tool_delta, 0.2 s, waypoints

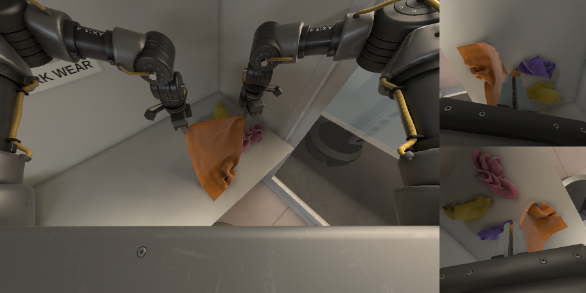R 117 446 459, -1 99 14, 28 14 -95, 4. L -143 445 389, -1 99 14, -27 -13 95, 4. Base. Head 0 56. Camera 788, 0 83 56, 100 0 0

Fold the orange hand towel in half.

R504499476507502504501 L497507477493499503502 B500500500
